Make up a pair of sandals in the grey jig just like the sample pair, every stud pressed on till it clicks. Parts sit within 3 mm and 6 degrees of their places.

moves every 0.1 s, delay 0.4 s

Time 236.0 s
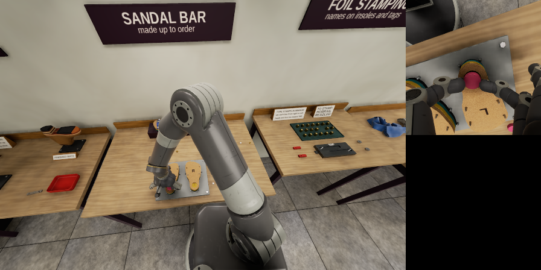C550 R448708318500600500403500524023t500474658i530605671m500520660r470606671e495552310

hold
hold
Rt500502499
Rt500501500m500499500
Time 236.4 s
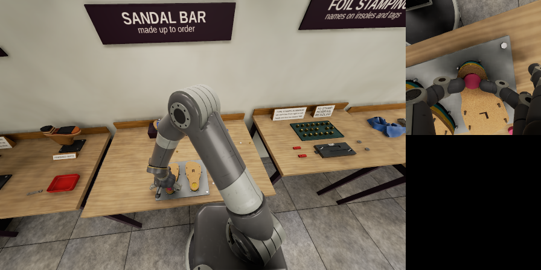C550 R447710319500600500403500524023t500474658i530605671m500520660r470606671e493553310

Rt500499500m500501500
Rt500497500m500502500
Rt500496500m500504500
Rt500495500m500505500
Rt500492501i500509494m500510500r500509494
Rt500493501i500514491m500510500r500514490
Rt500494501i500515490m500509500r500515489
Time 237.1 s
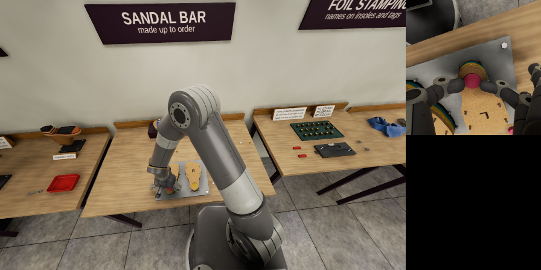C550 R448710319500600500403500524026t500472658i530605671m500522660r470606671e493553310

Ri500510493r500511492
Rt500499500i500507494m500499500r500507494
Rt500502500
Rm500497500
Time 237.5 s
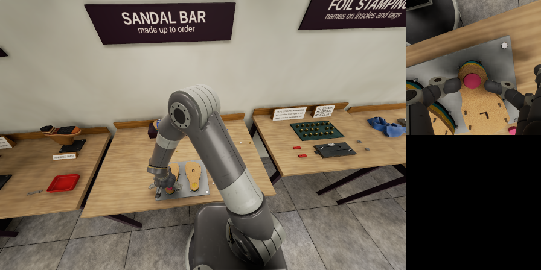C550 R448710319500600500403500524040t500467658i530615664m500530660r470615664e493553310

Rt500503500
Rt500510497i500497503m500488496r500497503
Rt500516494i500493506m500477490r500494505
R500499500t500500501i500501500m500501501r500501499
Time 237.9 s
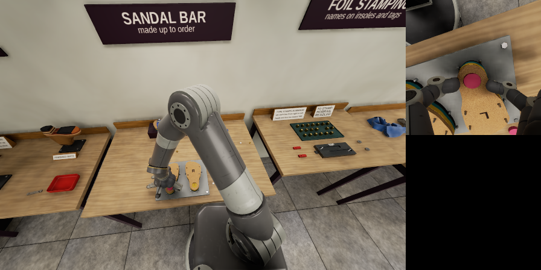C550 R448710319500600500403500524042t500466658i530624658m500531660r470624658e493553310

R500495500
R499490501t500491503
R496486510t500493501m500508502
R492485521r500501500
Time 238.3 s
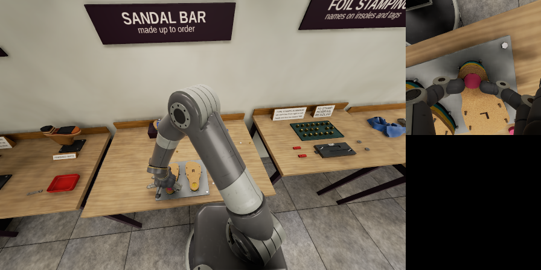C550 R448710318500600500403500524017t500476655i530620661m500516654r470620660e493553310

R488491534
R483497544
R481500548
R482501549
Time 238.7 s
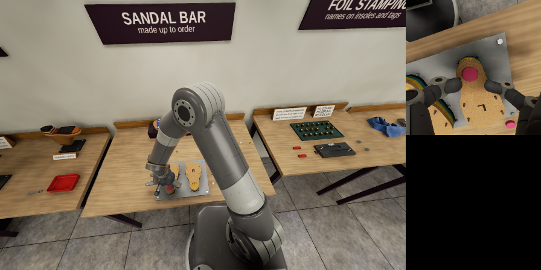C549 R446705322500600500403500524038t500468658i530625657m500530660r470624657e496552310

R482500548
R482500548
R481500548
R482500548
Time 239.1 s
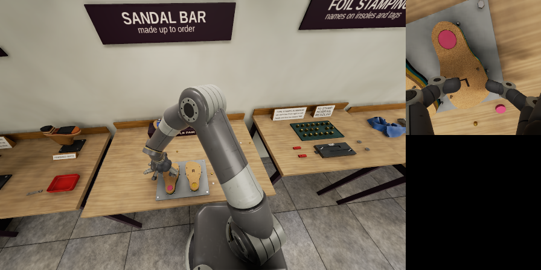C550 R439704340500600499403500524041t500466658i530625657m500531660r470625657e498557318

R484501544
R486502538
R490504526
R494506514
